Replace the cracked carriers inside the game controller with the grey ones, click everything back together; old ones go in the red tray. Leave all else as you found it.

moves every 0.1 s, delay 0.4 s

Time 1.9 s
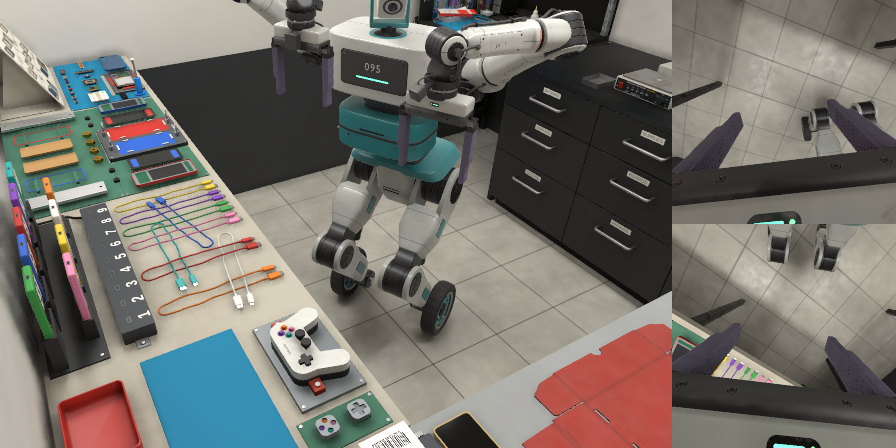C535 R481635578500600500584500446128e438580639 L552649513500600500416500554128e619587547

hold
B503500503
B509500511
B518500521
B528501531
L501501499 B537502541
L501501499 B544502550
R501500499 B550502557
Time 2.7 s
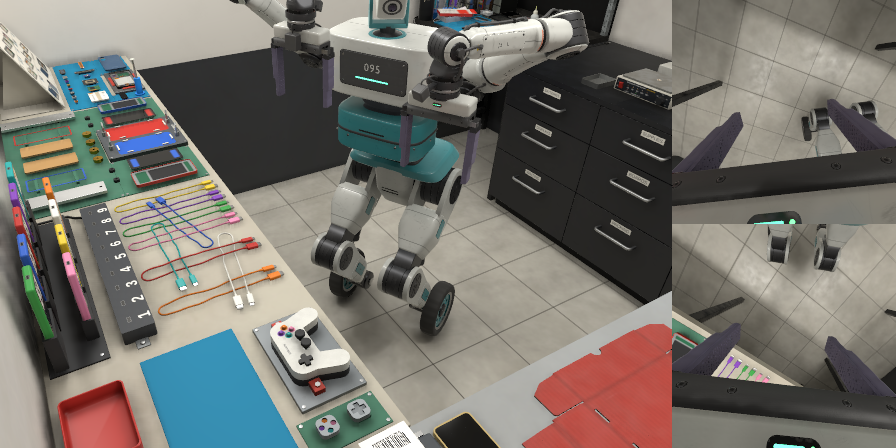C535 R481635573500600500586500448128e436580632 L555649511500600500414500552128e620587547

B556503564
B561504569
B564504573
L501500500 B566505576
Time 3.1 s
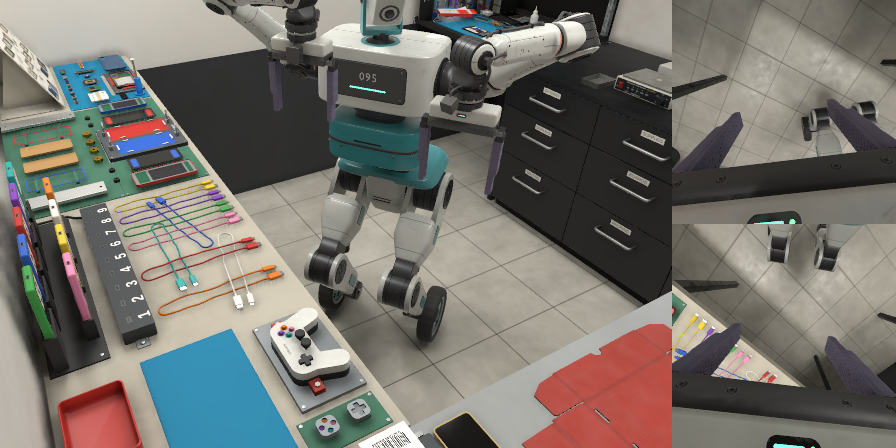C535 R484635548500600500592500462128e431580600 L566649497500600500408500538128e626587542

R501500500 B567505577
B567505577
B566505575
R500500500 B563504571
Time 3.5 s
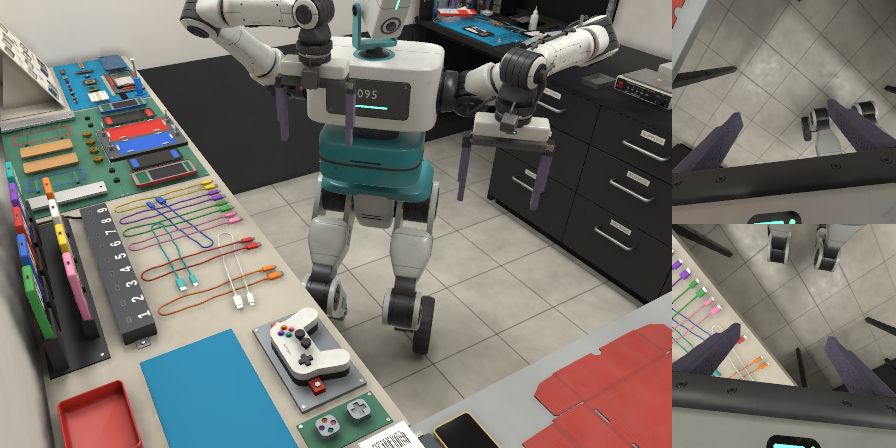C535 R494635511500600500599500483128e431580550 L586649480500600500401500517128e634587538

B558504566
B553503561
B547502554
B540502546
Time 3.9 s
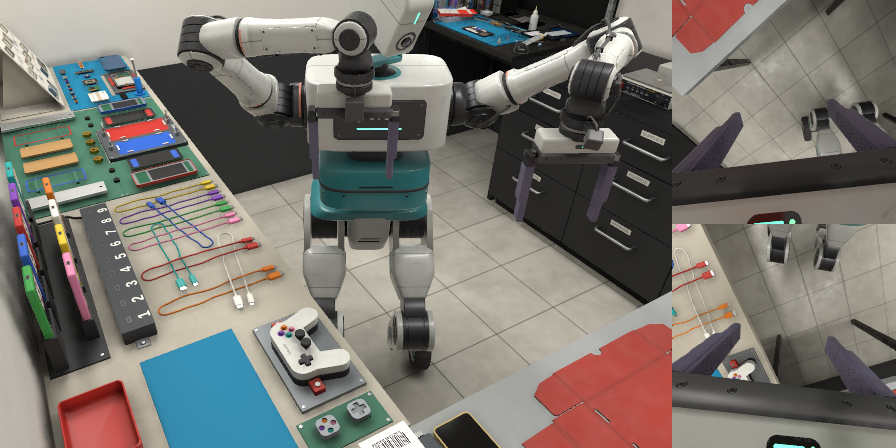C535 R514635477500600500600500507128e444580499 L611649467500600500400500493128e644587535

B532501537
R499499501 L500500500 B523501527
B514500516
L498499500 B505500506
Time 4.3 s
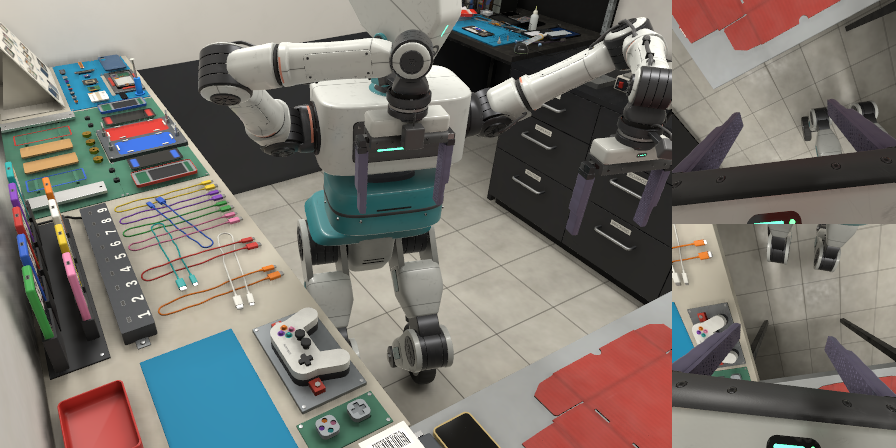C535 R534635455500600500597500523128e460580465 L630649462500600500403500477128e651587534

R499500501
hold
hold
hold
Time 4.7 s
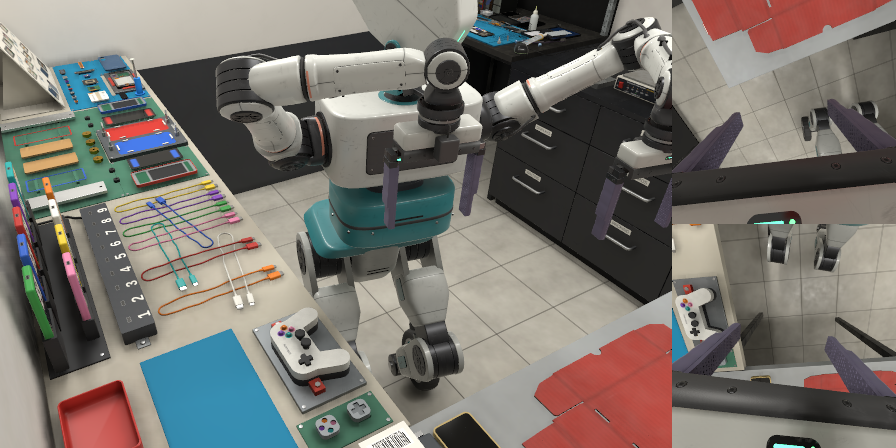C535 R541635448500600500596500529128e467580455 L636649461500600500404500471128e653587534

hold
hold
R500500500500510500500
R500500500500522500500
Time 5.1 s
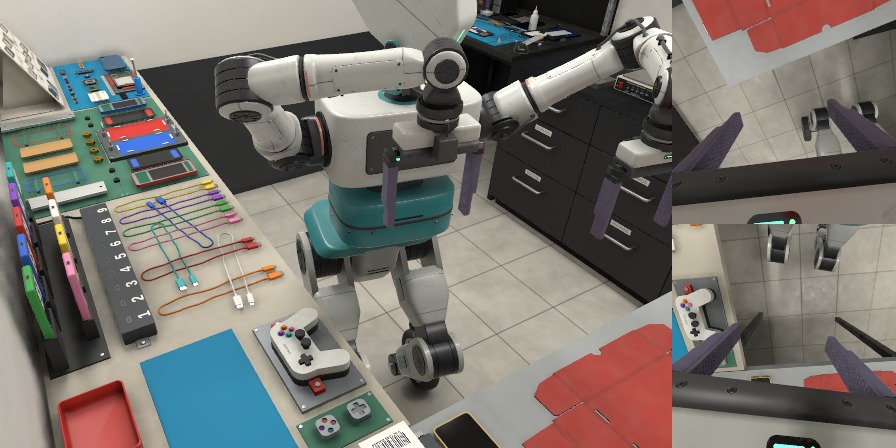C535 R540635449500600500596500529128e466580455 L636649461500600500404500471128e653586534

R500500500500533500500
R500500500500542500500e500487513
R500500500500546500500
R500500500500547500500
R500500500500547500500e501487515
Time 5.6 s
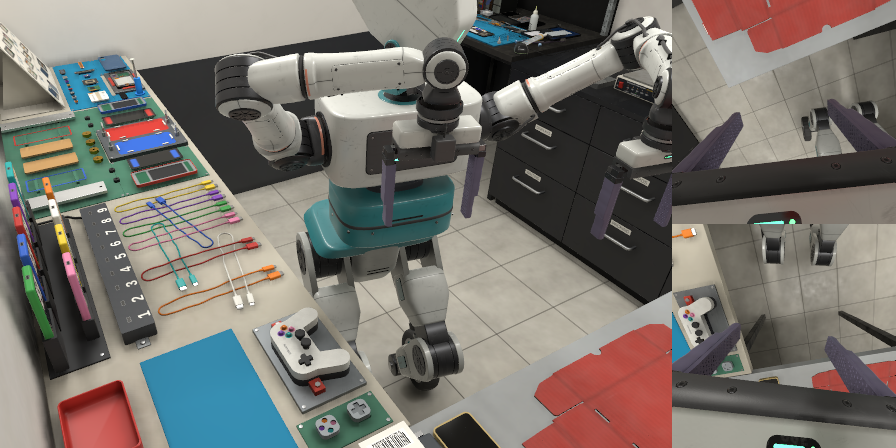C535 R540635449500600500600500506128e466578457 L636649461500600500404500471128e653586534

R501500500500547500500
R500500501500547500500e503487517
R500500500500546500500
R500499500500544500500e501493510
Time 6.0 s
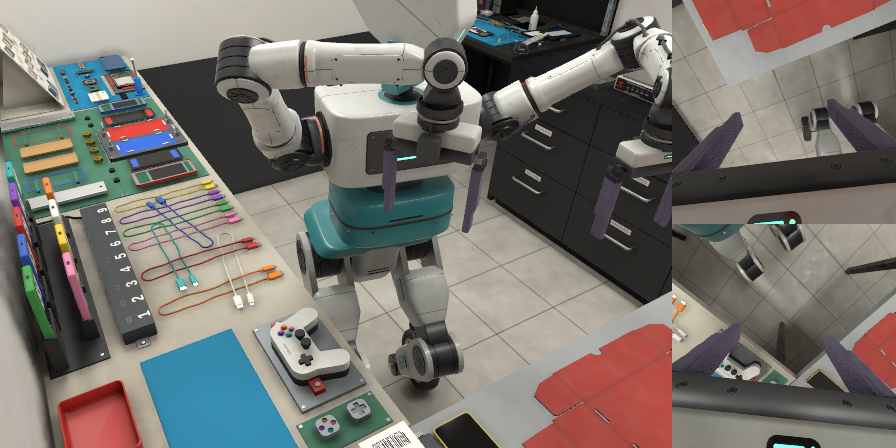C535 R540635449500600500580500440128e467572463 L636649461500600500404500471128e653586534

R498500499500540500460e498499502
R492504494500527500460
R483508489500513500460e484506495
R472512483500509500500e472514488
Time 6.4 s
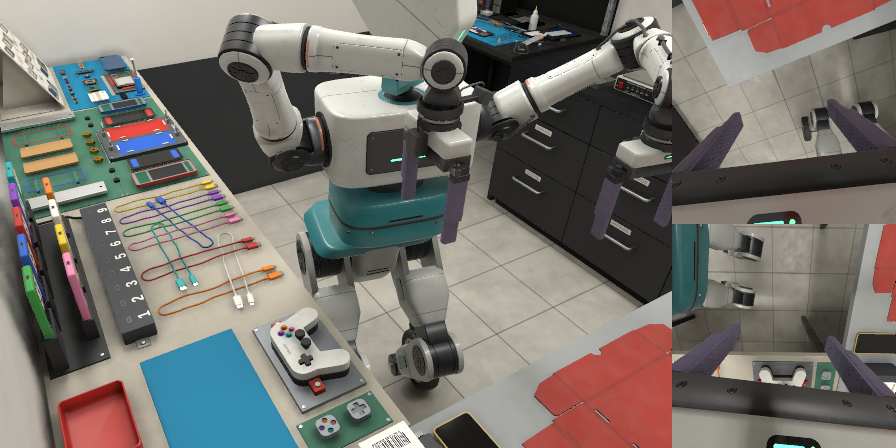C535 R540635449500600500521500402128e468567469 L636649461500600500404500471128e653587534

R463516478500510500460e467517488
R460518475500512500460e465520490
R459519475499513500460e466522491
R459521474500514501469e468522493
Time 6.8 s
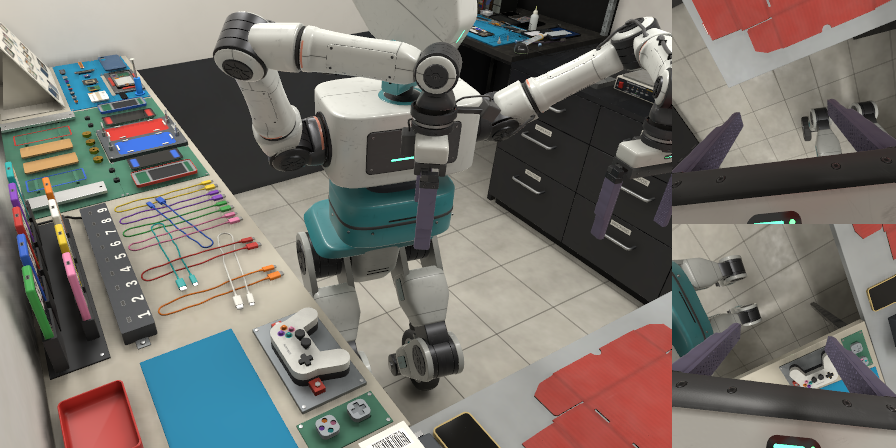C535 R535637446500600500485500401111e461571467 L636649461500600500404500471128e653587534

R459521475500516501500e470525493
R461521476500517501500
R464521477500517500500e475523498
R468521480499518500500e478523497
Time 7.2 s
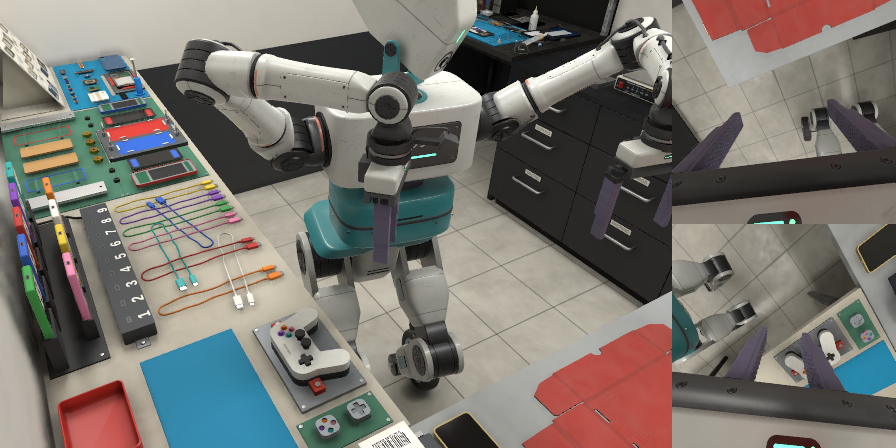C535 R517646434501600500467500406032e446580463 L636649461500600500404500471128e653587534

R472521483499518501500e482519499
R477519486500518501500e487516499
R482518489500518501500e489517498
R487516491499517501500e492514498
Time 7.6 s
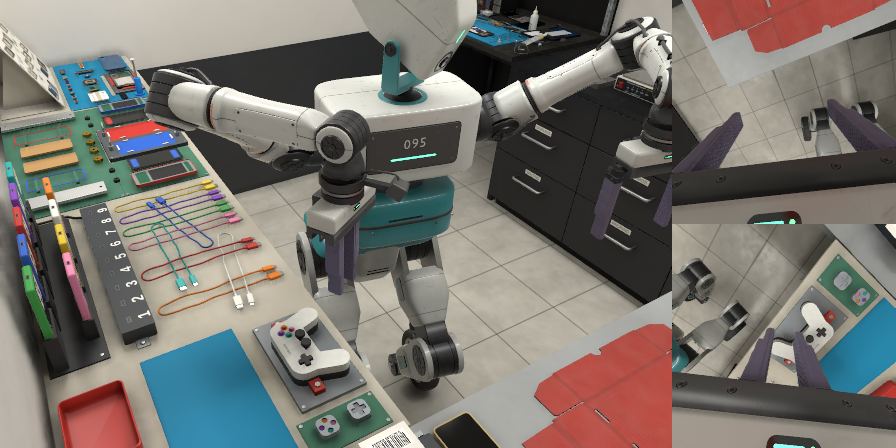C535 R500655424501600501443501418030e434591461 L636649461500600500404500471128e653587534

R491515494499515500500e494512498
R495511497500512500500e495510498
R498506499500508500500e498506498
R500503500500504500500e499503499
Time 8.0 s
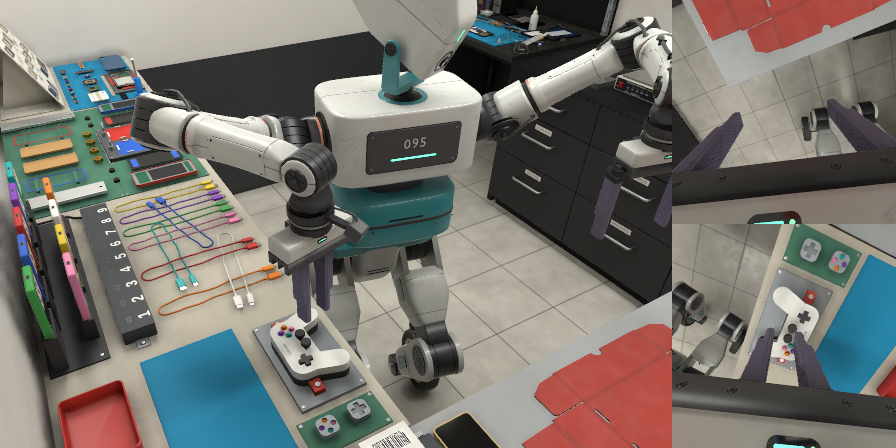C535 R492663419500600501425501434030e429597461 L636649461500600500404500471128e653587534

R500501500e500502499
hold
hold
hold
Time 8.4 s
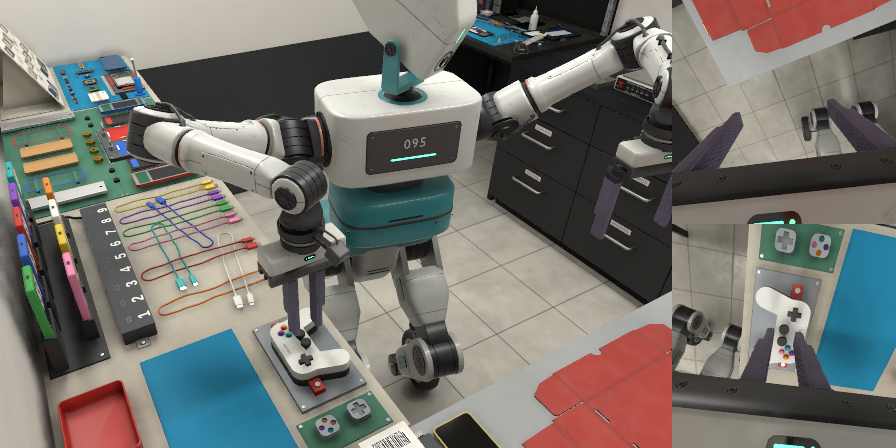C535 R489668417500600500413500450030e427601460 L636649461500600500404500471128e653586534

R500507501
R500515501
R500519500
R500519500
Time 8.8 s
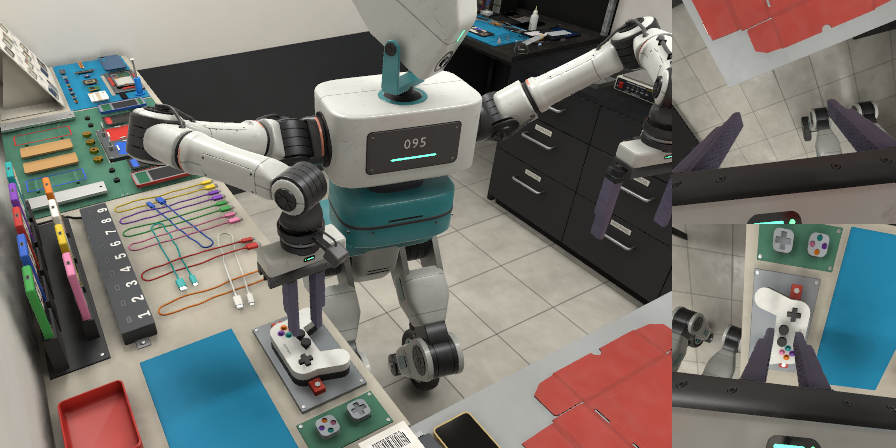C535 R489668417500600500413500450030e427602460 L636649461500600500404500471128e653587534

R500515501
R500510500
hold
hold
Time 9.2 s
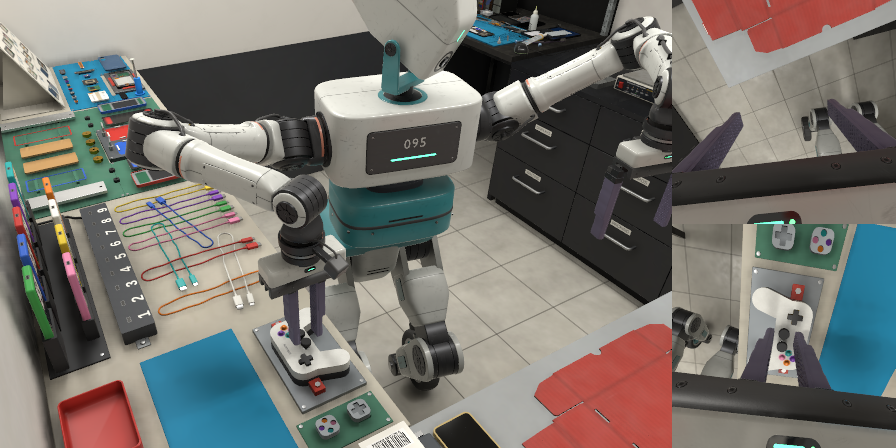C535 R489676417500600500413500450030e427604459 L636649461500600500404500471128e653587534

R500500500500500500470
hold
hold
hold
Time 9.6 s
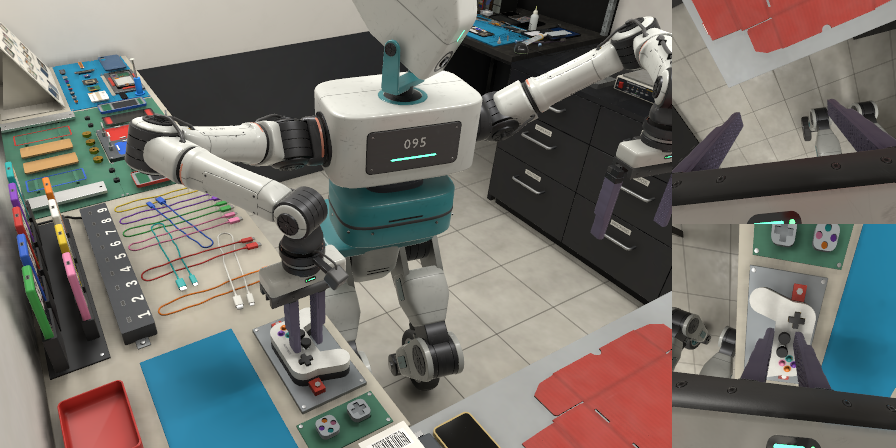C535 R489678417500600500413500450030e426605459 L636649461500600500404500471128e653587534

hold
hold
hold
hold
R501495500
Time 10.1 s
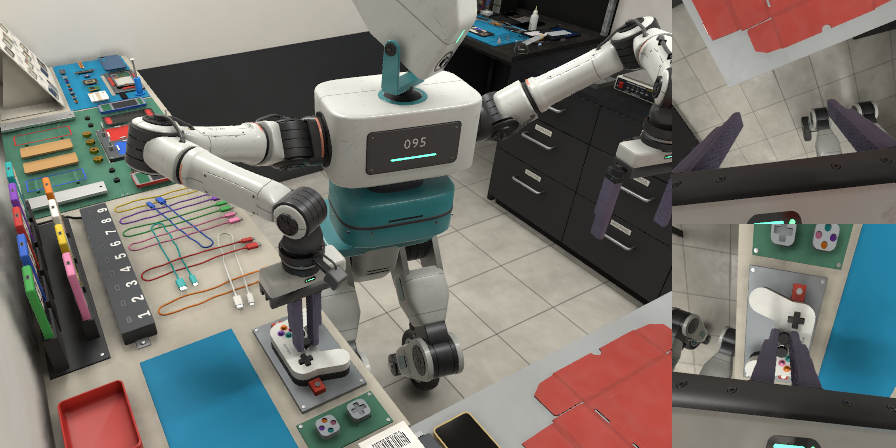C535 R489678417500600500413500450016e426605459 L636649461500600500404500471128e653587534

R501489500
R501484500
R500486501
R499494500
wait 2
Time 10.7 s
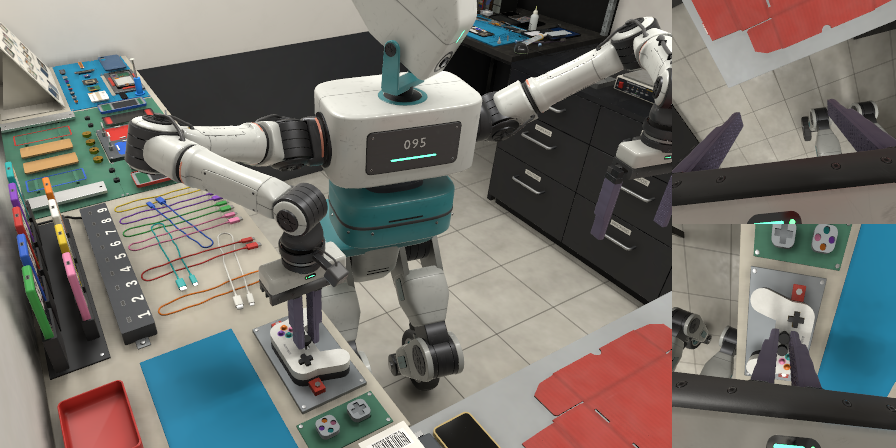C535 R489674417500600500413500450016e427604459 L636649461500600500404500471128e653586534

hold
R498493499
R496486497
R490488493
R482494488e495500505
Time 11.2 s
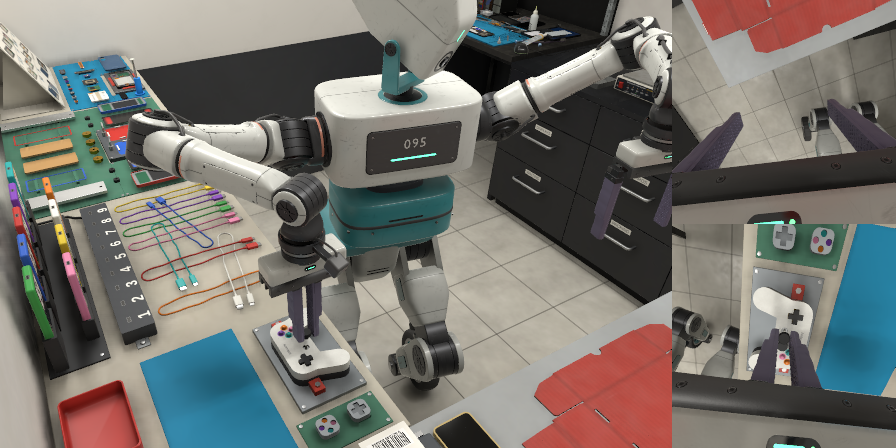C535 R489673417500600500413500450016e427604459 L636649461500600500404500471128e653587534

R471498482e492503506
R465499478e491507505
R466502478e492507505
R472504481
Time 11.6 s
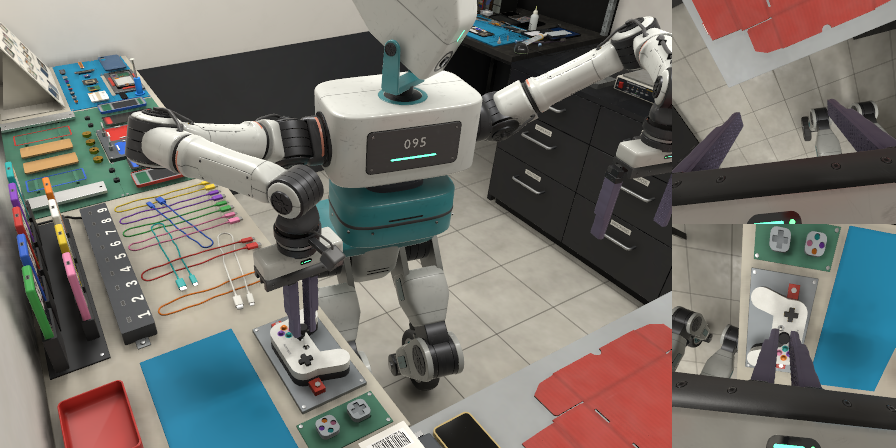C535 R486668415500600500413500450016e425603461 L636649461500600500404500471128e653587534

R481510487
R489518493
R495525497e495514499
R499529499e495517498
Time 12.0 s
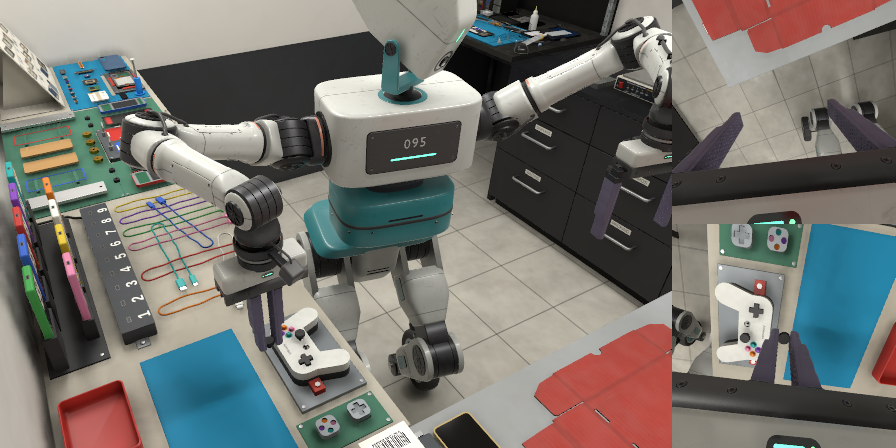C535 R471668406501600501413501450016e422606462 L636649461500600500404500471128e653587534

R500529500e497513498
R500525500e497509500
R500519500e498506500
R500512500e499503500
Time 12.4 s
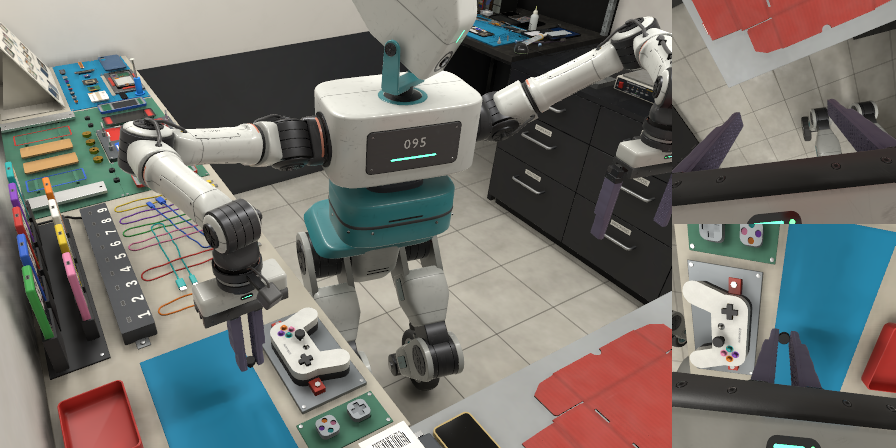C535 R467677403500600501413500450016e421612462 L636649461500600500404500471128e653586534

hold
R501501500500500500511
hold
hold
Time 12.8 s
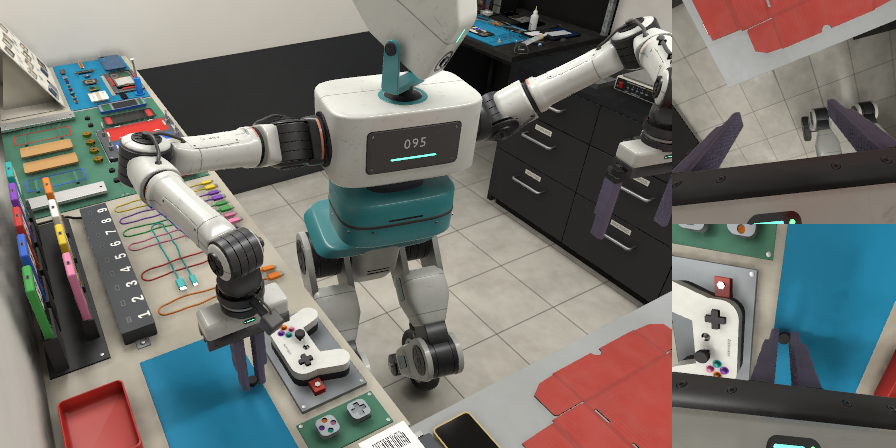C535 R467687403500600500413500450016e420615461 L636649461500600500404500471128e653586534

hold
hold
hold
hold
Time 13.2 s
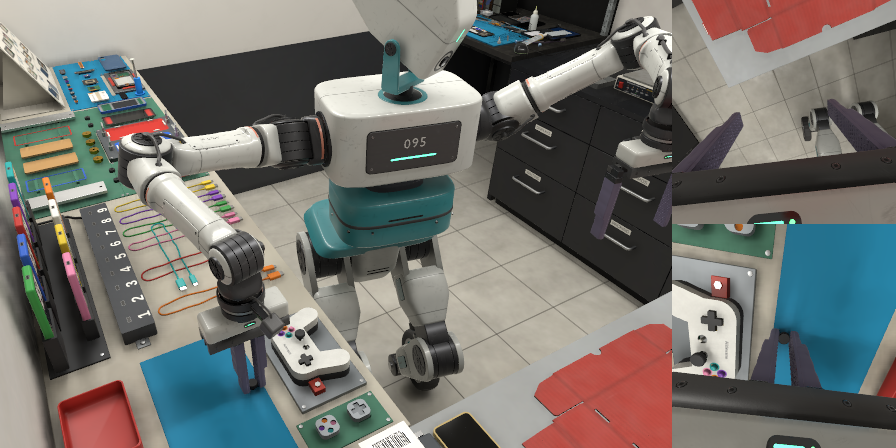C535 R467688403500600500413500450026e420615461 L636649461500600500404500471128e653586534

hold
R500492500
R500483500
R500475500
R499472500
R500472500
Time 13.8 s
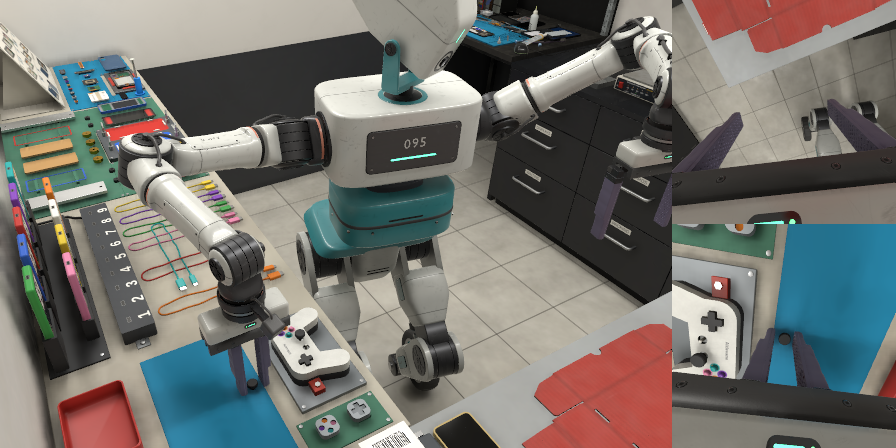C535 R467687403500600501413500450027e420614461 L636649461500600500404500471128e653586534

R502475502500501500503
R506483506
R511492511
R519497519e500494503
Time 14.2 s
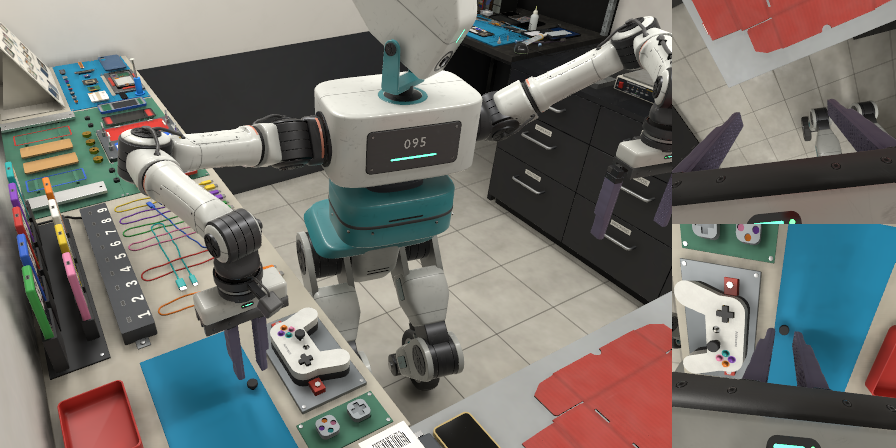C535 R467675403500600500413500450027e421611462 L636649461500600500404500471128e653586534

R526499527
R529500530
R529501529
R522503522
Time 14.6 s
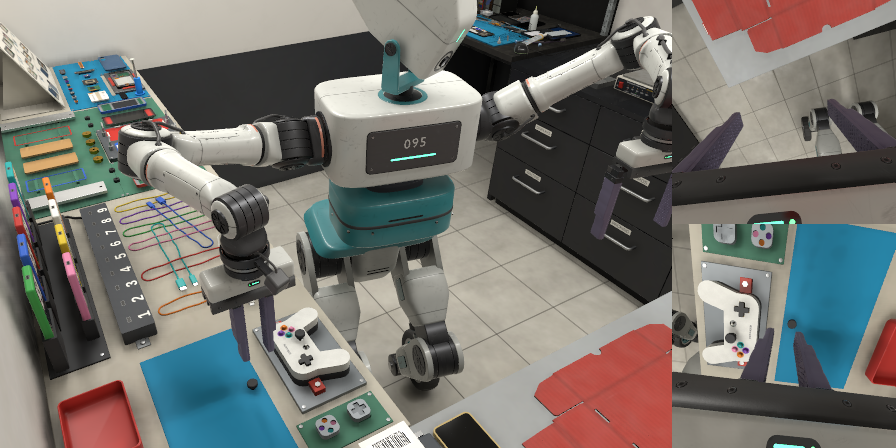C535 R472670408500600500413500451030e421609463 L636649461500600500404500471128e653587534

R515506514
R508512507
R503517503
R500516501
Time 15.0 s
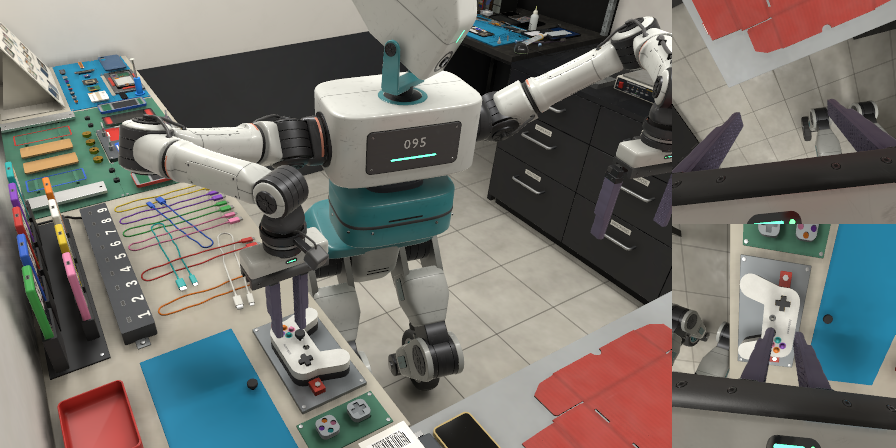C535 R484671420500600500413499451030e422607462 L636649461500600500404500471128e653587534

R499511500
R500506500
hold
hold
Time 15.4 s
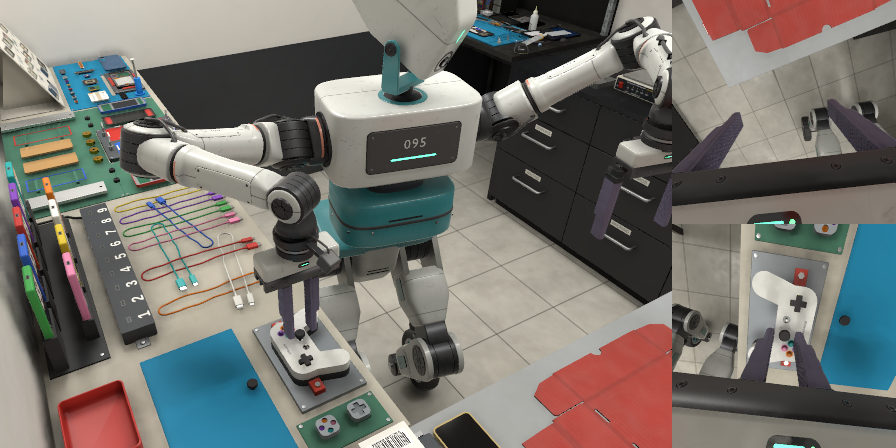C535 R486677422500600500413500451030e422609461 L636649461500600500404500471128e653587534

R500500500499500500470
Re501496501
hold
hold
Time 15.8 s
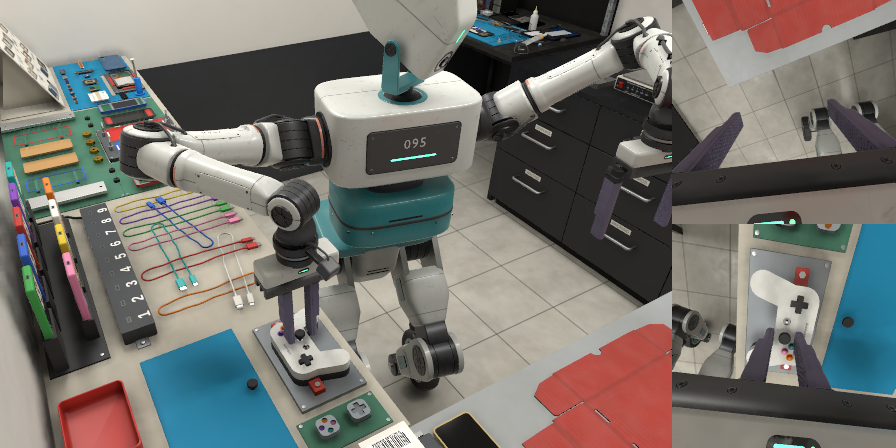C535 R486678422500600500413500451030e422610461 L636649461500600500404500471128e653587534

hold
R500500500
hold
hold
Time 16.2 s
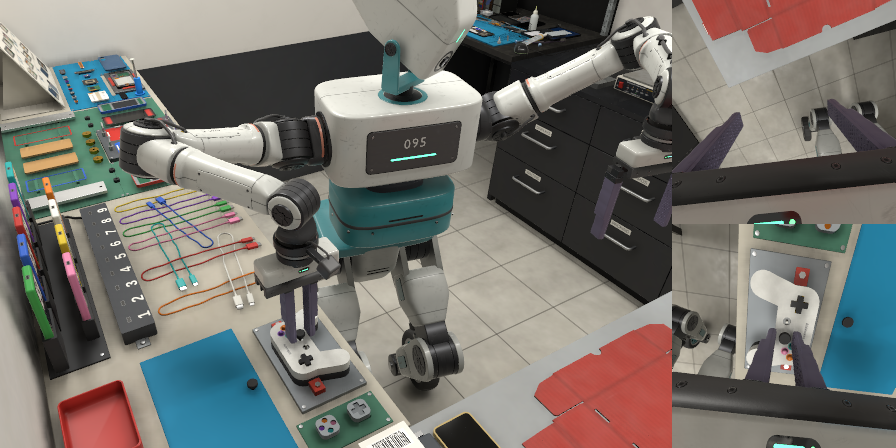C535 R486678422500600499413500451016e422609462 L636649461500600500404500471128e653586534

R500495500
R500489500
R501484500
R500485501
R500493500
hold
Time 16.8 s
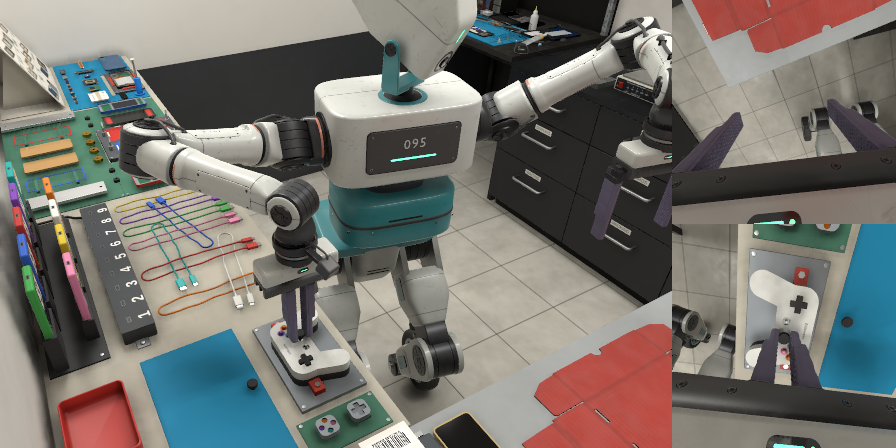C535 R486677422500600500413500451016e422609462 L636649461500600500404500471128e653587534

hold
hold
R498493499
R495487498
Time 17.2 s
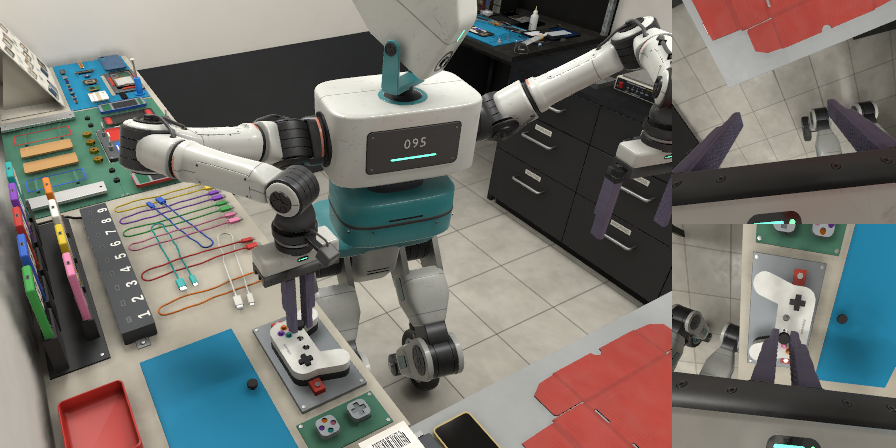C535 R486672422500600499413500451016e422607462 L636649461500600500404500471128e653586534

R489488495
R481493491
R470497485
R462500481
R463502482
